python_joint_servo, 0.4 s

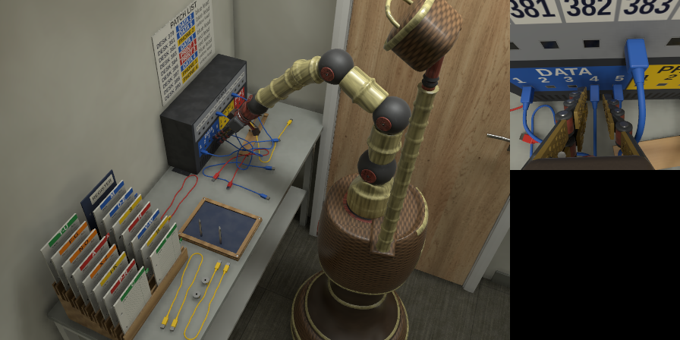R joints 25 -3 58 83 63 9 -73, 656 -243 906, 60 -12 -79, -19 -98 0, 24. Torso joints 167. Camera 166 1292 2308, 15 -69 -71, -98 -22 0
arm.servo_j([0.431, -0.045, 1.018, 1.450, 1.098, 0.160, -1.281])
arm.gripper.move(0.024)
torso.move(0.167)

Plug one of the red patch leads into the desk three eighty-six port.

arm.servo_j([0.446, -0.091, 0.819, 1.667, 0.976, 0.183, -1.169])
